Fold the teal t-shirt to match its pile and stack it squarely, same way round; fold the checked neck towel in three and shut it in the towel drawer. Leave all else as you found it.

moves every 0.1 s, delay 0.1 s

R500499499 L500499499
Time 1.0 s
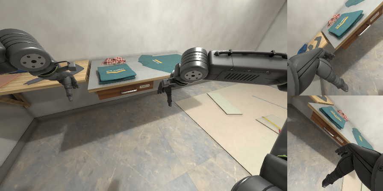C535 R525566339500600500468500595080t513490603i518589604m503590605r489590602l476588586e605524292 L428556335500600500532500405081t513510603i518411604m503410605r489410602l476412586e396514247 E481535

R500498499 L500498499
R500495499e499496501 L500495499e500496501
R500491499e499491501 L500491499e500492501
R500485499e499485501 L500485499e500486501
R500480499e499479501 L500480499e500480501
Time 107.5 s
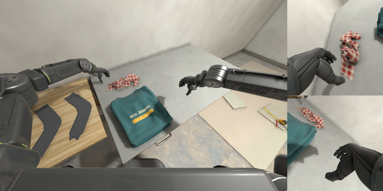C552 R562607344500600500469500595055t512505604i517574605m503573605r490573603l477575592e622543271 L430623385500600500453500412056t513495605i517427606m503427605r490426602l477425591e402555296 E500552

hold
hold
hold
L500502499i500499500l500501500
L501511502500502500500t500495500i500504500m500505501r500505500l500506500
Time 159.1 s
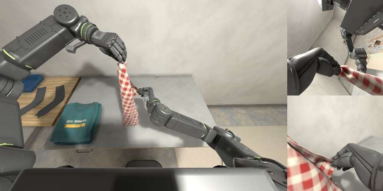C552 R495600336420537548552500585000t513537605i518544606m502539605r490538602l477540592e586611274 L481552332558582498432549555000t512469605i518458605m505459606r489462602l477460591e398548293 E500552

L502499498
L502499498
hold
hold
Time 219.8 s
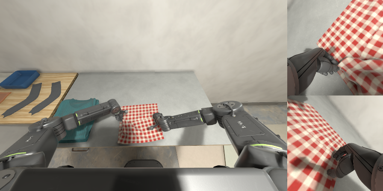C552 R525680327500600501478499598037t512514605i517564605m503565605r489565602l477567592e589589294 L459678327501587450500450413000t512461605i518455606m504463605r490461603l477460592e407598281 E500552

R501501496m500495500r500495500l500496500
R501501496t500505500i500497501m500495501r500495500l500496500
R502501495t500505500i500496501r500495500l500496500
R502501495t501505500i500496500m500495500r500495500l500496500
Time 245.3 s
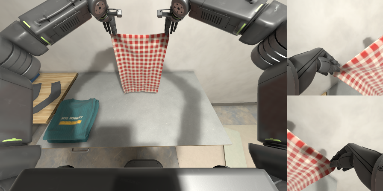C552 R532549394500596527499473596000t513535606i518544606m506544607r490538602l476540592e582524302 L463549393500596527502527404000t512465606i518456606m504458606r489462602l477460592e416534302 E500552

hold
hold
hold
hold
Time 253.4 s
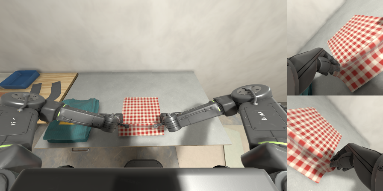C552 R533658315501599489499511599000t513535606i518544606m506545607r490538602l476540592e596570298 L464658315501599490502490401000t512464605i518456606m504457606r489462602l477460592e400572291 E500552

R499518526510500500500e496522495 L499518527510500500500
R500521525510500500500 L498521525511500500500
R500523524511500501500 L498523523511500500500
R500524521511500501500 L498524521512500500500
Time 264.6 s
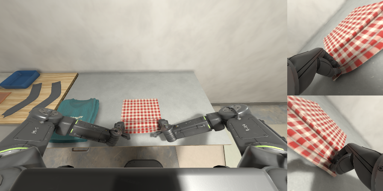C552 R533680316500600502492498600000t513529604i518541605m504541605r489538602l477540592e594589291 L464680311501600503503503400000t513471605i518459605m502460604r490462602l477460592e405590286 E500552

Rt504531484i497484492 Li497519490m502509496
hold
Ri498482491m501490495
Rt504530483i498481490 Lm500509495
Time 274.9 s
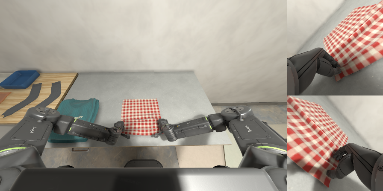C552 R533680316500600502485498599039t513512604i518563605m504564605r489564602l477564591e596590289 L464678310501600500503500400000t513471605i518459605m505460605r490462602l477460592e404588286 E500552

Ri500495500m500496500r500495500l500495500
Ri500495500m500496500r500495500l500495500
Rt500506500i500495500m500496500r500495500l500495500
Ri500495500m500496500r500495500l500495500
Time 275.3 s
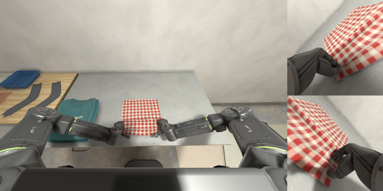C552 R533680316500600502485498599033t512512604i518557605m504559605r489558602l477557592e596590289 L464678310501600500503500400000t513471605i518459605m505460605r490462602l477460592e404588287 E500552

Ri500495500m500496500r500495500l500495500
Rt501507500i500495500m500496500r500495500l500495500
Ri500495500m500495500r500495500l500495500
Rt501502500i500495500m500495500r500495500l501495500
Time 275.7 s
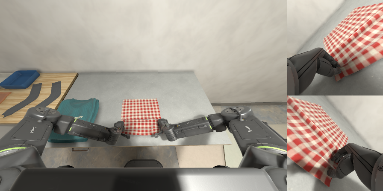C552 R533680316500600502485498599026t512513605i518551605m504555605r489551602l476551592e596590289 L464678310501600500503500400000t513471605i518459605m505460605r490462602l477460592e404588287 E500552

Ri500494500m500495500r500495500l501495500
Ri500494500m500495500r500495500l500495500
Ri500494499m500495500r500495500l500495500
Ri500494498m500495500r500495500l500495500
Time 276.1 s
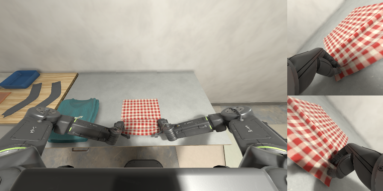C552 R533680316500600502485498599021t512513604i518545606m504549605r489545602l477544592e596590289 L464678310501600500503500400000t513471605i518459605m505460605r490462602l477460592e404588287 E500552

Rm500495500r500495500
Rm500495500
Ri500499500m500495500
Rm500495500
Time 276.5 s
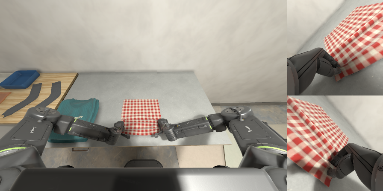C552 R533680316500600503485497599015t512513605i518539604m504543605r489539603l477540592e596590289 L464678310501600500503500400000t513471605i518459605m505460605r490462602l477460592e404588287 E500552

Rt501511499i500501500m500499499
Rt502526495i499493497m500496497
Rt504538488i498487493m501492495
Rt504536485i498486492m501491496
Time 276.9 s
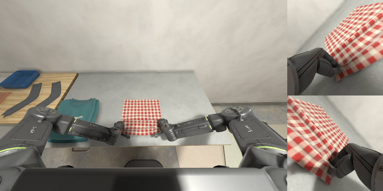C552 R533680316500600503485497599005t513520604i517536603m504540604r489539602l477539592e596590289 L464678310501600500503500400000t513471605i518459605m505460605r490462602l477460592e404588287 E500552

Rm501491496
Rt504533485i497484491m502490496
R501502500500500500500
Rt503533484
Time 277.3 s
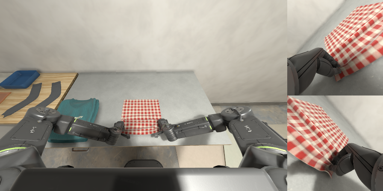C552 R533680316500600503485497599000t514526604i518537604m503538605r489539602l477539592e596590289 L464678310501600500503500400000t513471605i518459605m505460605r490462602l477460592e404588287 E500552

Rt503534484
R501503499
hold
R501502499 L500499500
R501496499499500500500 L500494500
R501489499498501500500 L500487501499500500500
R500482500497502500500 L500482501498500500500
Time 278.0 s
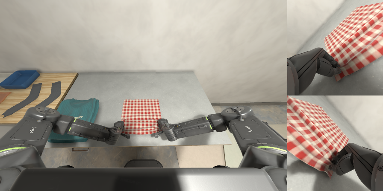C552 R533679316500600502485498599000t514526604i518538604m503538606r489539602l477539592e596590289 L464677310501600500503500400000t513471605i518459605m505460605r490462602l477460592e404588286 E500552

R499477499497502500500 L500479501498500500500
R500475499497502500500e506483506 L500478501498500500500
R500476498496502500500 L499479501498500500500
R500481499 L500484501
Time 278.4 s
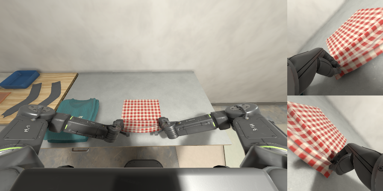C552 R533673316500600499487501599000t514527604i518538604m503538606r489539602l477539592e598586289 L464671311501600498503498400000t513471605i518459605m505460605r490462602l477460592e401584286 E500552

hold
L500496500
hold
hold
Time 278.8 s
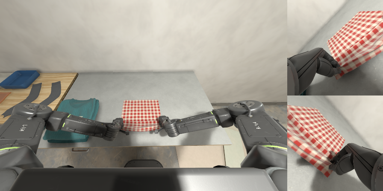C552 R533669316500600497488503599000t514527604i518538604m503538606r489539602l477539592e599583290 L464668311501600496503496400000t513471605i518459605m505460605r490462602l477460592e400582287 E500552

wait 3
R500494497499501500500 L500493498499500500500
R501487495497502500500 L500485498497500500500e497488504
R501477492495502500500 L500474498495500500500e494480505
R501470490493503500500 L500466498493500500500e492475505
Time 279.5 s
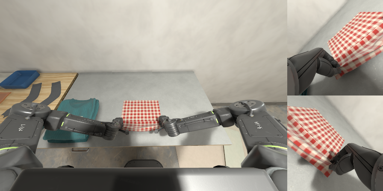C552 R533667315500600495489505599000t514527604i518538604m503539606r489539602l477539592e600582291 L464665311501600495503495400000t513470605i518459605m505460605r490462602l477460592e400581287 E500552

R501465491494502500500 L500460498494500500500e489473502
R500463493495502500500 L500458499495500500500e490473501
R500461496496501499500 L500457500496500500500e490473500
R500461498 L500457502e491474500
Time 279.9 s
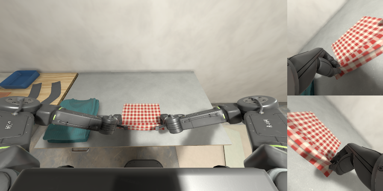C552 R533656312499599489492511599000t514527604i518538604m503539606r489539602l477539592e603576291 L463653310501599489503489401000t513470605i518459605m505460605r490462602l477460592e397573288 E500552

R500460500 L500457503498500500500e490474499
R500461502499500500500 L500458505
R500465503 L500463505
R500472503499500500500 L500470504
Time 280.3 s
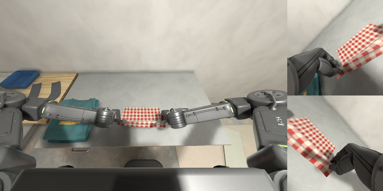C552 R533644313500599487492513599000t514527604i518538604m503539606r489539602l477539592e605569291 L463640312501599487503487401000t513470605i518459605m505460605r490462602l477460592e394565287 E500552

R500483502 L499481502
L500490501
hold
R500499499
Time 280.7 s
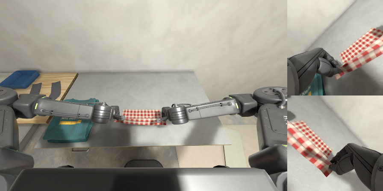C552 R533638314500599486492514599000t514527604i518538604m503539606r489539602l477539592e606565291 L463634313501599486503486401000t513470605i518459605m505460605r490462602l477460592e392561287 E500552

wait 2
R501504497499500500500 L500504497499500500500
R501510495 L500510495498500500500
R500518493498500500500e497508501 L500518493497500500500
R500524493497500500500e495510502 L501525493497500500500
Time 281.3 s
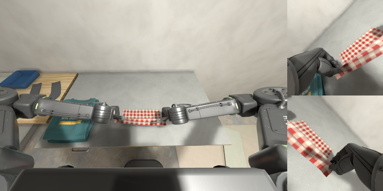C552 R533639313500599486492514599000t514527604i518539604m503539606r489539602l477539592e606566291 L463635313501599486503485401000t513470605i518459605m505460605r490462602l477460592e393561287 E500552

R500529495e494513502 L501530494
R500532497m502490494e492516502 L500533496
R499532499499501500500e491517502 L500532498
R499528501500502500500e491516502 L500529501
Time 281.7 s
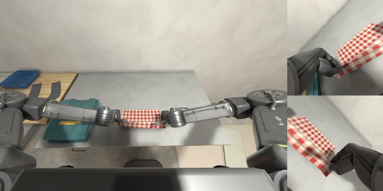C552 R533648312500599483492517598000t514527604i518539604m503538606r489539602l477539592e604570292 L463644311501599483503483402000t513470605i518459605m505460605r490462602l477460592e394566287 E500552

R499520507e492510503 L500521507499500500500
R500513513499501500500 L500513514
R500506522 L500507524498500500500
R500504528498500500500 L500504532498500500500e510495511
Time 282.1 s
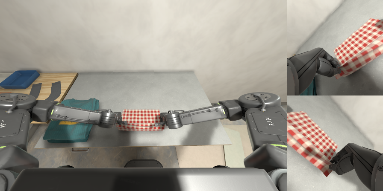C552 R533656313500598482494518598000t514527604i518539604m503538606r489539602l477539592e602574293 L463652313501598482503482402000t513470605i518459605m505460605r490462602l477460592e396570289 E500552

R500503530497500500500 L499504535497500500500e512493513
R499504530 L500506535e512494513
R499507528497500500500 L500509532498500500500
R499510526 L500512530498500500500
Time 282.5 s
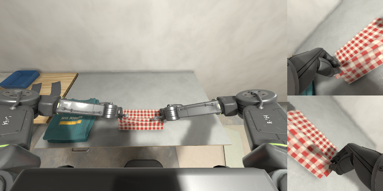C552 R533657322500598479494521598000t514527604i518539604m503538606r489539602l477539592e599572295 L463653323501598479503479402000t513470605i518459605m505460605r490462602l477460592e399568292 E500552

R499514524498500500500 L499516527498500500500
R499516522498500500500 L500518526498500500500
R498518521 L500520524
R498518520500500500500e484507507 L500521522
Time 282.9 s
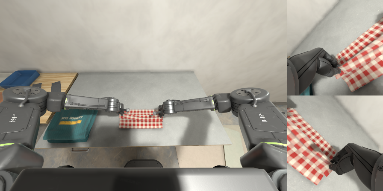C552 R532661330500597476494523597000t514528604i518539604m503538606r489539602l477539592e595573297 L463658332501597476503476403000t513470605i518459605m505460605r490462602l477460592e404569295 E500552

R498519518502500500500e484509506 L500523520502500500500
R499520516503500500500 L500524518503500500500
R499519512503500500500 L500521514
R500516508503500500500 L500517510503500500500
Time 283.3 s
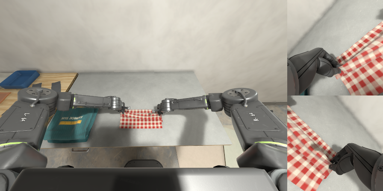C552 R532667337500597477494523597000t514528604i518539604m503538606r489539602l477539592e591576299 L463665339501597476503476403000t513470605i518459605m505460605r490462602l477460592e409573297 E500552

R500510505 L500511506
hold
hold
hold
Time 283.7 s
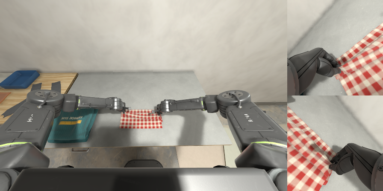C552 R532672339500598479494521598000t514528604i518539604m503538606r489539602l477539592e588579299 L463670342501598478503478402000t513470605i518459605m505460605r490462602l477460592e411576297 E500552

hold
R500503500503501500500 L500504501503500500500
R500506502506501500500 L500509502506501500500
R500509503508502500500 L500513504509501500500e504511498
R500511504509502500500 L499514504510501500500
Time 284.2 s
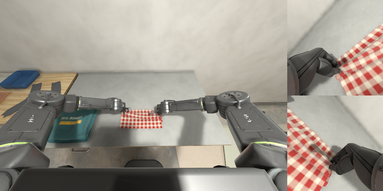C552 R532673340500598481494519598000t514528604i518539604m503538606r489539602l477539592e588580299 L463671343501598481503481402000t513470605i518459605m505460605r490462602l477460592e411577297 E500552

R500511505510502500500 L499514505510501500500
R500511504510502500500 L500514504509501500500
L500510503507501500500
R500504500
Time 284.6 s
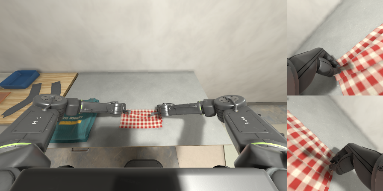C552 R532676342500600491496509600000t514528604i518539604m503538606r489539602l477539592e588584297 L463676345501600491502491400000t513470605i518459605m505460605r490462602l477460592e412581296 E500552

R500501500
hold
hold
R500500501502500500500t503532485m502491494l500501500 L500499501502499500500t504464481
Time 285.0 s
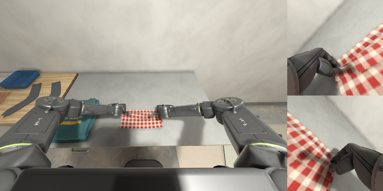C552 R531677342500600495497505600000t514528604i518539604m503538606r489539602l477539592e587586296 L463677345501600495501495400000t513470605i518459605m505460605r490462602l477460592e412583295 E500552

R500499503504500500500t502523491i498492496m501499497r499506501l498506501 L500499503503499500500t502475489i499509496m499502498r499493501l498495501
R500499505505500500500t500502499i500512502m500512501r499516501l497517502 L500499505504500500500t500498498i500490501m499487501r498479502l497484502
R500499505505500500500t499486500i500521501m500525500r499522500l500524500 L500499506505500500500t499516500i500480501m499477501r499474500l500475500
R500499506505500500500t500481501i502523500m501521500r500521500 L500499506505500500500t499520500i499478500m499481500r500482499
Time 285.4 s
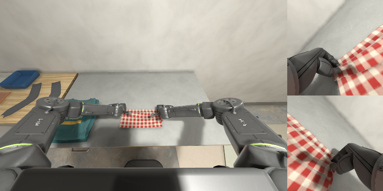C552 R531677344500600498497502600003t513530603i517546606m503546606r488549603l474551593e587587296 L463677347500600497501497400004t513469604i519454606m504452605r488448604l475449594e413584295 E500552

R500499506505500500500i501517499m501512499r501511499 L500499505506500500500i499483499m499487499r501491498
R500499506505500500500t500494500i500508499m500506499r501506499l501506499e496501501 L500499505505500500500t500507499i499493499r501496499l501495499
R500499505505500500500i500502500 L500499505505500500500t500501500m500497500
R500499505505500500500m500502500 L500499506505500500500
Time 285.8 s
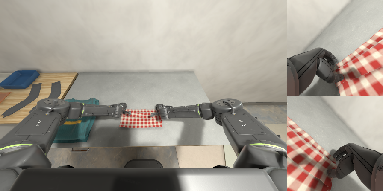C552 R531677346500600503497497600040t513513604i518566605m503564605r489565602l476566592e587588296 L463677349500600503502503400041t512488604i518434605m503435605r489434602l477433592e413585294 E500552

R500499505505500500500 L500499506505500500500
R500499505505500500500 L500499506506500500500
R500499506505500500500 L500499505506500500500
R500499506506500500500 L500499505505500500500
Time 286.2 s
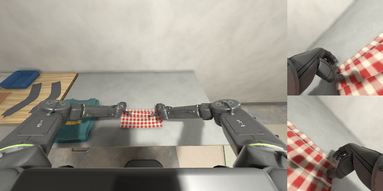C552 R531677348500600508497492600040t513513604i518566606m503566605r489566602l476568592e586588295 L463677351500600509502509400041t512487605i517434605m503434605r490434602l477432592e413587294 E500552

R500499506505500500500 L500499506505500500500
R500499509504500501500 L500499510
R500499513 L500499513
R500499516 L500499516
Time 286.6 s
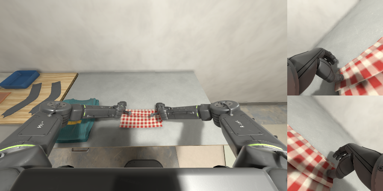C552 R531677351500599513497487599040t513513604i518566606m503566605r489566602l476568592e586590295 L463677354500599513502513401040t512487605i517434605m503434605r490434602l477432592e414588293 E500552

R500499518 L500499517e511498508
R500499518 L500499518
R500499517 L500499517
R500499512 L500499512
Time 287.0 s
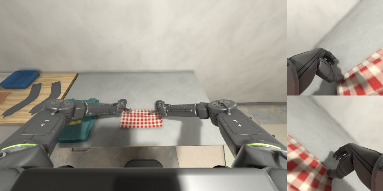C552 R531677356499599514497486599040t513513604i518566606m503566605r489566602l476568592e584590296 L463677359500599513501513401040t512487605i517434605m503434605r490434602l477432592e416588295 E500552

L500499506
L500499502
hold
hold
hold
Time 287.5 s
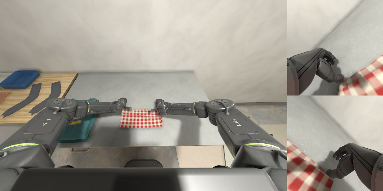C552 R531677359499599514497486599040t513513604i518566606m503566605r489566602l476568592e582590297 L463677362500599514502514401040t512487605i517434605m503434605r490434602l477432592e418588296 E500552

hold
R501489500499500499500t500495500i500505500m500505500r500505500l501503500e501490505 L499489499t500495500i500505500m500505500r500505500l500504500
R503477501498500499500e507481507 L498476499
R506459503497500500500e516469509 L496458499t500495499i500502500m500501500l500504500
R509447503496500500500l500502500e522462508 L494444499t501487497i500506499m500503499
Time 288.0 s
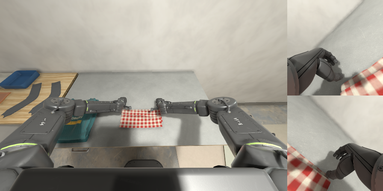C552 R532673359500599513497487599048t513509604i518570606m503570605r489570602l477571592e583588298 L462673362500599514501514401032t512483605i517439605m503438605r490438602l477436592e417586296 E500552

R512439504495500500500e524457507 L493435497t500499500i500501500m500501500
R514437504495500500500e525455504 L492432495
R517437504495500500500l500501500e524455501 L490431492
R520438504495500500500e525456497 L489431489t500503500
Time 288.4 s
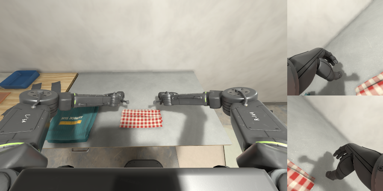C552 R535655361500600508497492600050t513508604i518571606m503570605r489571602l477572592e590575300 L460654362500599514502514401028t513480604i517440605m503439605r490439602l477437592e408574296 E500552

R523439505495501500500e523457495 L488431486
R526441505496501500500e524460491 L487431483
R528442506496501500500e521462490 L486432480
R530445505497501500500 L486434478
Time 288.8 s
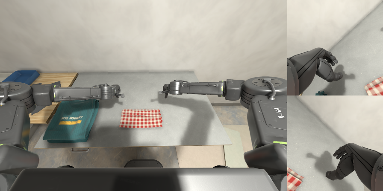C552 R543636363500600504498496600050t513508604i518571606m503571605r489571602l477573592e598561298 L456632358501599514502514401030t512482604i517440605m503439605r490439602l477437592e399561292 E500552

R528453505497501500500 L487442479
R523464503 L490454482
R516477502 L493471488
hold
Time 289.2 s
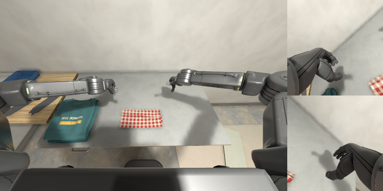C552 R551622364500600501499499600050t513508604i518571606m503571605r489571602l477573592e605552294 L452615352501599514501514401030t512482604i517440605m503439605r490439602l477437592e391553285 E500552

hold
L500498499
hold
hold
